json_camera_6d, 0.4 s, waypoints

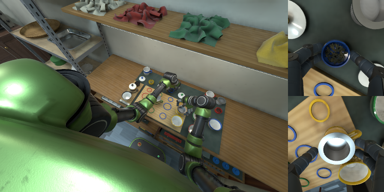R 297 101 749, 0 52 86, 60 69 -41, 71, tips 0 -44 146, 12 44 147, -12 44 147. L 259 -56 910, 0 36 93, 100 -1 0, 48, tips 0 33 146, 12 -32 147, -12 -32 147. Base. Camera 1630, 0 -51 -86
{"right": {"position": [0.297, 0.101, 0.749], "rotation": [0.804, -0.509, 0.308, 0.595, 0.690, -0.413], "gripper": 0.071, "thumb": [0.000, -0.044, 0.146], "index": [0.012, 0.044, 0.147], "middle": [-0.012, 0.044, 0.147]}, "left": {"position": [0.259, -0.056, 0.910], "rotation": [-0.012, -0.934, 0.358, 1.000, -0.011, 0.004], "gripper": 0.048, "thumb": [0.000, 0.033, 0.146], "index": [0.012, -0.032, 0.147], "middle": [-0.012, -0.032, 0.147]}, "base": [0.000, 0.000, 0.000]}

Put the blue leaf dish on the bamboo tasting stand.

{"right": {"position": [0.312, 0.096, 0.729], "rotation": [0.824, -0.490, 0.284, 0.567, 0.708, -0.421], "gripper": 0.098, "thumb": [0.000, -0.058, 0.146], "index": [0.012, 0.058, 0.147], "middle": [-0.012, 0.057, 0.147]}, "left": {"position": [0.258, -0.058, 0.888], "rotation": [0.005, -0.936, 0.351, 1.000, 0.004, -0.004], "gripper": 0.031, "thumb": [0.000, 0.019, 0.142], "index": [0.012, -0.021, 0.144], "middle": [-0.012, -0.022, 0.144]}, "base": [0.000, 0.000, 0.000]}
